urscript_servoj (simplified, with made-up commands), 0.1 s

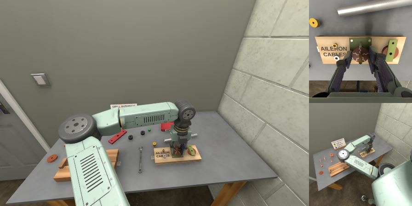R joints -45 101 83 122 77 90 -82, 612 -116 53, 0 0 -100, 8 -100 0, 40. Torso joints 599. Base. Camera 246 0 548, 86 0 -51, 0 -100 0
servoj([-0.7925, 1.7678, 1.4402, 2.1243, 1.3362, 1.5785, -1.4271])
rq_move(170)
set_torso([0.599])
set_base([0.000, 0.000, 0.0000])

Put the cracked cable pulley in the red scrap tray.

servoj([-0.7930, 1.7738, 1.4300, 2.1209, 1.3259, 1.5843, -1.4256])
rq_move(180)
